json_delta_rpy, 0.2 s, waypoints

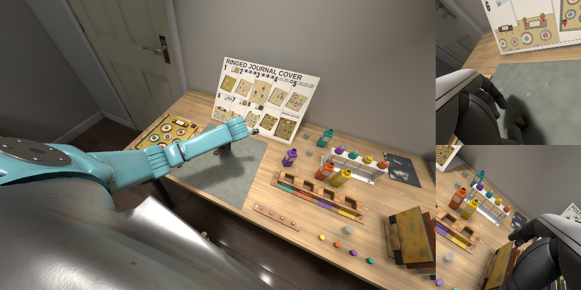R 400 -304 230, 0 0 -100, 100 0 0, 96, tips 15 -12 123, 21 106 124, 4 106 125. L 522 286 24, 1 0 -100, -47 -88 0, 18, tips 17 -24 107, 17 -70 108, 6 -44 74. Base. Head 34 51. Camera 117 43 598, 52 35 -78, 56 -83 0

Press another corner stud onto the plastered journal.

{"right": {"position": {"x": 0.1, "y": -0.2, "z": -0.5}, "rotation": {"roll": 0.0, "pitch": -0.1, "yaw": 0.0}}, "left": {"position": {"x": -0.3, "y": -0.3, "z": -0.5}, "rotation": {"roll": -0.1, "pitch": 0.0, "yaw": -0.2}, "thumb": {"thumb_x": -0.1, "thumb_y": 0.2, "thumb_z": 0.0}, "index": {"index_x": -0.3, "index_y": 0.0, "index_z": -0.1}, "middle": {"middle_x": 0.0, "middle_y": 0.0, "middle_z": 0.1}}}
